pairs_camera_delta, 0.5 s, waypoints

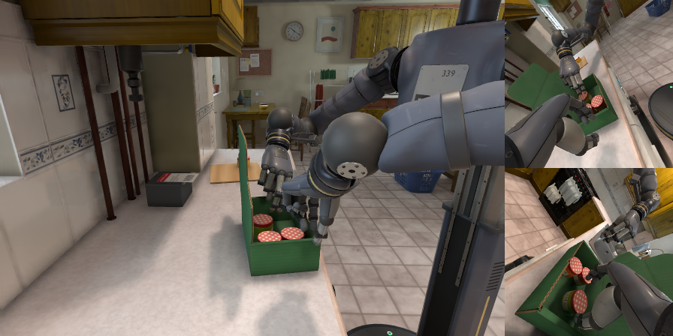R 50 82 703, -28 94 16, 14 21 -97, 65, tips 15 7 124, 24 87 126, 6 87 126, -10 40 66, -21 39 59. L 105 108 496, -1 91 42, 20 41 -89, 24, tips 15 -28 124, 24 -66 126, 6 -66 125, -10 -40 67, -22 -39 59. Base. Camera 1305, -1 -95 -32

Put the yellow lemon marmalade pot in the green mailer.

R: position x=+10 y=-62 z=+67 rotation rx=+0.1 ry=+15.2 rz=+4.9 grip=+2 thumb thumb_x=+0 thumb_y=-1 thumb_z=+0 index index_x=+0 index_y=+1 index_z=+0 middle middle_x=+0 middle_y=+1 middle_z=+0 ring ring_x=+0 ring_y=+0 ring_z=+0 little little_x=+0 little_y=-1 little_z=+0 | L: position x=+0 y=-1 z=+1 rotation rx=-0.1 ry=+0.0 rz=+0.0 grip=+1 thumb thumb_x=+0 thumb_y=+0 thumb_z=+0 index index_x=+0 index_y=+0 index_z=+0 middle middle_x=+0 middle_y=+0 middle_z=+0 ring ring_x=+0 ring_y=+0 ring_z=+0 little little_x=+0 little_y=+0 little_z=+0 | base forward=+0 left=+0 turn_left=+0.0
